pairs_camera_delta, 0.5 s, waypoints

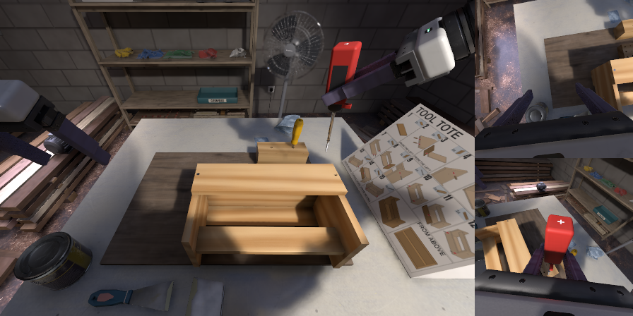R 207 -140 390, -56 18 81, 59 -61 53, 42. L -325 -1 355, 0 46 89, 100 0 0, 112. Base. Head 0 43. Camera 531, 0 -73 -68

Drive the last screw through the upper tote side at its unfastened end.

R: position x=+24 y=+32 z=-64 rotation rx=+0.3 ry=-17.2 rz=-3.6 grip=-10 | L: position x=+0 y=+0 z=+0 rotation rx=+0.0 ry=-0.1 rz=-0.1 | base forward=+0 left=+0 turn_left=+0.0 | head pan=+0.1 tilt=+0.0
